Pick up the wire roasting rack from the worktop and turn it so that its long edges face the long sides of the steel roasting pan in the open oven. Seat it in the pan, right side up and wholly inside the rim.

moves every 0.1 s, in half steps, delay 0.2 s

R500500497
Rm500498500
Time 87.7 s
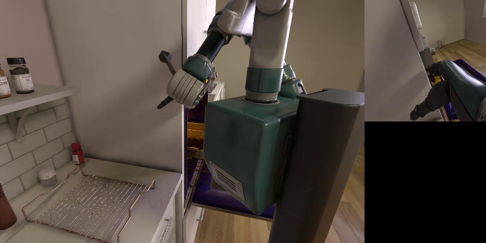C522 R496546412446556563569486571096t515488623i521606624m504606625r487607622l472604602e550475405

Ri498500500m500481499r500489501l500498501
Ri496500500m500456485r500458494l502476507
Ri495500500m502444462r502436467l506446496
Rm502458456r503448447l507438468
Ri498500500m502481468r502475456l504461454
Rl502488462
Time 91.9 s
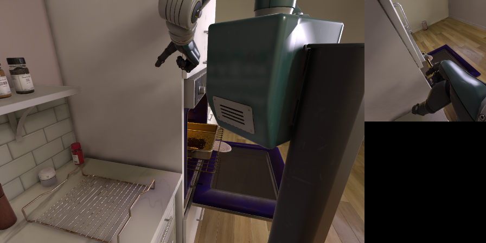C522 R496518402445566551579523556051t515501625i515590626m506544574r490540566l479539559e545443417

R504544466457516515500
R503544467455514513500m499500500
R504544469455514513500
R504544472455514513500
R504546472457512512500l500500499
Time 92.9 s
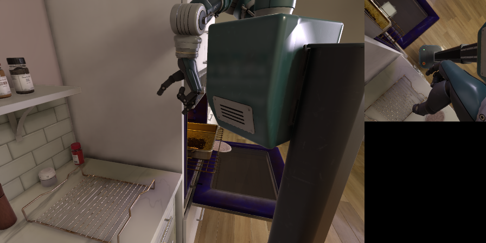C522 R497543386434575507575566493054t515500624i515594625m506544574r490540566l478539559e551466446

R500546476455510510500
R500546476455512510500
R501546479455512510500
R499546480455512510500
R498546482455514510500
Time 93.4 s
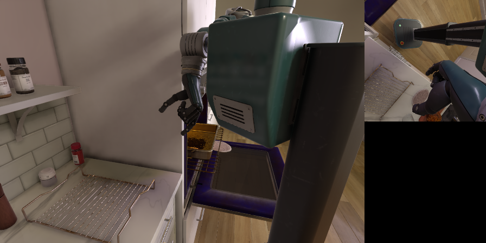C522 R497555379427566484566562457054t515500624i515594625m506544574r490540566l478539559e561488459

R496544483455516510500
R496544483457516512500
R495544485458516513500
R492542485458518513500
R491540486458520513500
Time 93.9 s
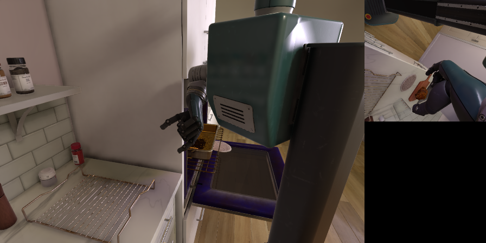C522 R496567375417548470552543426054t515500624i515594625m506544574r490540566l478539559e576517464

R488538486459524512500
R487536488461526510500
R485534489461526510500
R483532492461526510500
R480530492464528510500
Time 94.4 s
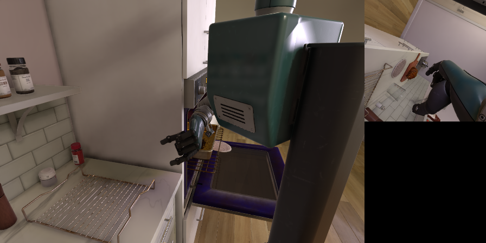C522 R492577373407527474530515406054t515500624i515594625m506544574r490540566l478539559e592545457

R480528492465530509500
R476526494463532507500
R474524495463532504500
R473522497463532502500
R470518500465532500500
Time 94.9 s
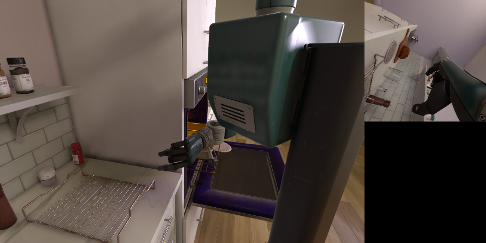C522 R487584374401514494503481402054t515500624i515594625m506544574r490540566l478539559e608574429

R467516500464534497500
R466514501464532494500
R463512504464532492500
R462510506464530489500
R461508504464528486500
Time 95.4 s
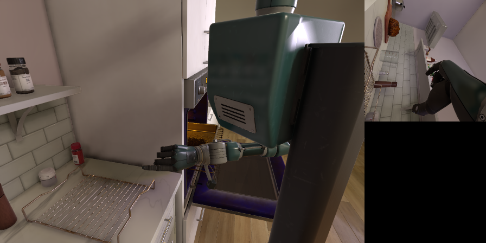C522 R478589376403519518475450417054t515500624i515594625m506544574r490540566l478539559e610588400

R459506506463526485500
R459504509462524482500
R458504510464522480500
R457502512462520479500
R455504510461518478500
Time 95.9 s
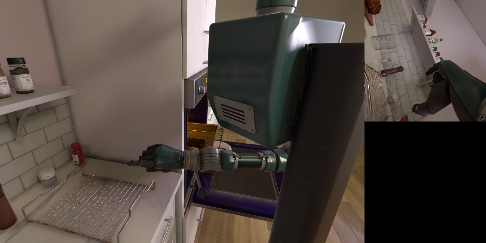C522 R468592379414541530449432448054t515500624i515594625m506544574r490540566l478539559e602592389

R455502510462516476500
R456502509464514475500
R456502509462512473500
R455504510462510473500
R455504510462508473500
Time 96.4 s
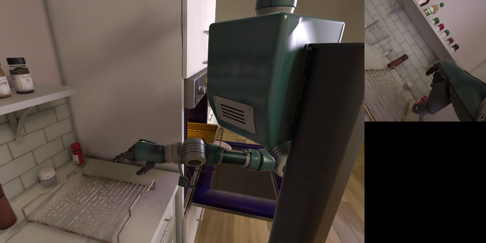C522 R457594382431568522428433483054t515500624i515594625m506544574r490540566l478539559e585594392

R457506512461508472500
R457508512459506473500e430488526
R457510512461504475500e431484531
R457514512462504473500e433476547
R458518510461502472500e435464562
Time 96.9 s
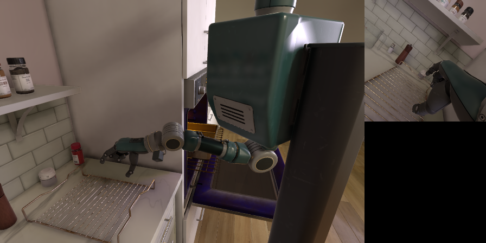C522 R446596385451587497413451510054t515500624i515594625m506544574r490540566l478539559e566591398

R459522512461502475500e439456569
R459528512462502476500e443452567
R464534510464500477500e449452562
R466540510467500480500e453452552
R472550507471500481500e458454543
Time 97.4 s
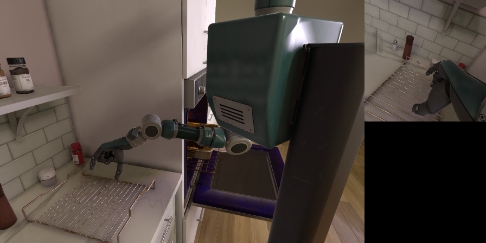C522 R435603387472589464405480525054t515500624i515594625m506544574r490540566l478539559e550580415

R478556507475500485500e462460530
R485556505484500491500e471470520
R493550502491500495500e479478511
R499538499e487488505
R499526499e493492502
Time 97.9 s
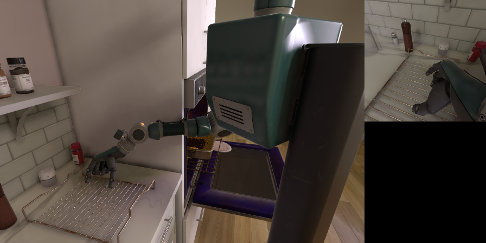C522 R429617388484582445404499527054t515500624i515594625m506544574r490540566l478539559e541570423

R501514499e494496500
R501504499500500500500
hold
hold
hold
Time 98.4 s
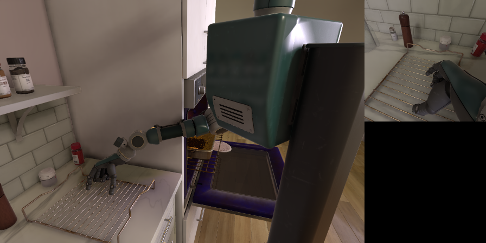C522 R428622388485581444404500526054t515500624i515594625m506544574r490540566l478539559e540569423

hold
R503498497
R501498496
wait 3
R501498499e502508491
Re508522477
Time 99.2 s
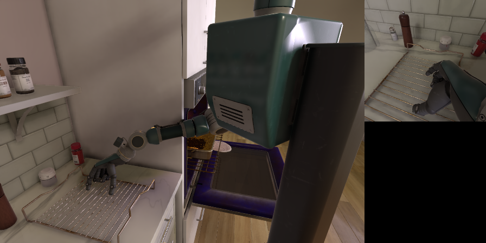C522 R428621388485581444404500526054t515500624i515594625m506544574r490540566l478539559e540569423

R501498496e508530464
Re507530457
Re505528453
Re504524452
Re501516463
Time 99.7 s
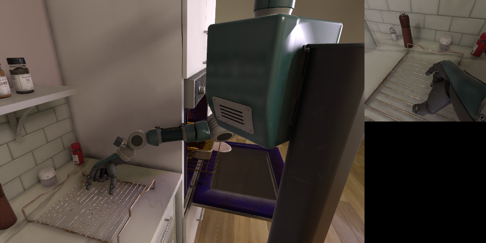C522 R428621388485581444404500527054t515500624i515594625m506544574r490540566l478539559e542576413

hold
hold
hold
hold
R501504499
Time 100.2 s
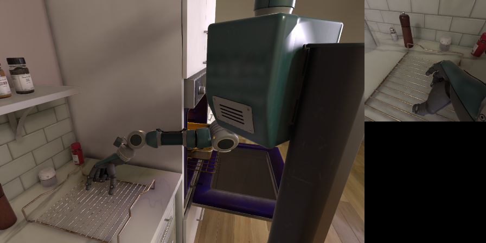C522 R429621388485581444404500527054t515500624i515594625m506544574r490540566l478539559e542579409

R500508500499502501500
R500512500e497496506
R500512500e496494510
R500510500e496494510
R501510499e496496507
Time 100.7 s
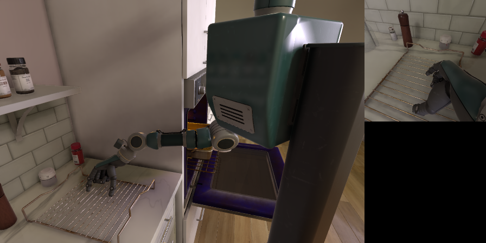C522 R428624388484581444404500527054t515500624i515594625m506544574r490540566l478539559e542578410

R501510499e497496506
R501510499e496496507
R501512499e496494507
R501512499e496496504
R501510499e496496502
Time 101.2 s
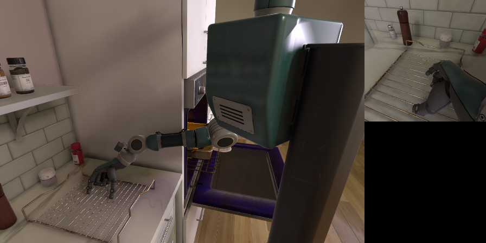C522 R428627388484581444404500527054t515500624i515594625m506544574r490540566l478539559e542577411

R501510499e496496502
R501510499e496496502
R501510499e496498502
R501510499e496498502
R501512499e496496502
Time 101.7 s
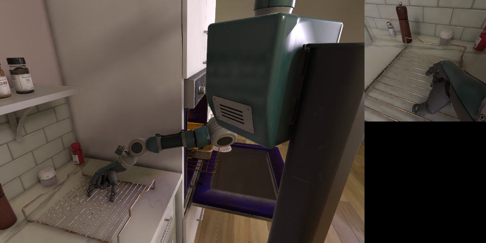C522 R428630388484581444404500527054t515500624i515594625m506544574r490540566l478539559e541576412

R501510499e496496502
R501508499
R501500499
Rt498501500l500500501
Rl501500501
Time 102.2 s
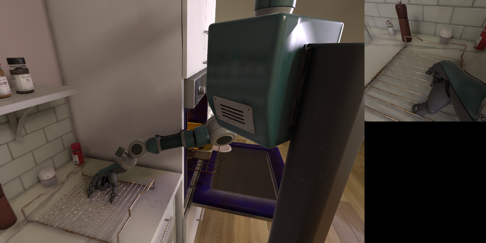C522 R428631388484581444404500527055t516499624i515594625m506544574r490540566l479539559e540576412

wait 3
Rt499505500i500496500
Rt500510500i500491500
Rt500503500i500497500e497496506
Rt499509501i500492501m500500499r500500498l500500499
Rt500516501i501485501m500500497r500500497l500500497
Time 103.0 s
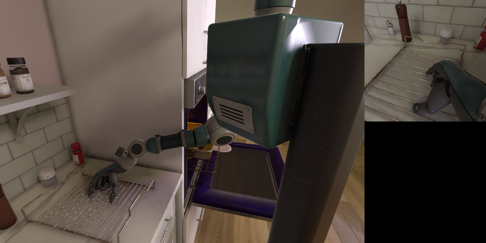C522 R428631388484581444404500527050t516502624i515591625m506544574r490540567l479539560e540575413

Rt500521500i501479500
R501502496m500500497r500500497l501500497
Rt499521499m500500497r500500497l501500497
Rm501500497
Rm501500497r500500497l500500498
Rm500500497r500500497l500500498
